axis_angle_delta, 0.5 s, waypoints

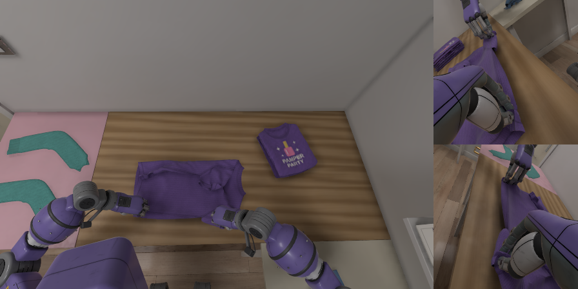R 398 -188 59, -2 1 -100, 40 92 0, 2, tips 16 42 122, 20 59 125, 3 59 125, -13 55 121. L 444 131 41, -2 -1 -100, 0 100 -1, 0, tips 17 -43 122, 22 -57 125, 5 -57 124, -13 -53 121. Base. Camera 296 -143 903, 46 -3 -89, -2 -100 3

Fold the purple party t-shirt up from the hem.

right position: 0.8 -0.1 1.1; rotation: -0.48 0.87 0.11 1.2; gripper: 0.0; thumb: 0.1 1.2 -0.5; index: 0.1 -1.1 -0.4; middle: 0.0 -0.5 -0.2; ring: 0.0 0.0 0.0
left position: 0.4 0.0 0.6; rotation: 0.45 0.89 -0.02 0.9; thumb: 0.0 -1.1 -0.5; index: -0.1 1.0 -0.4; middle: 0.0 0.5 -0.2; ring: 0.0 0.1 0.0
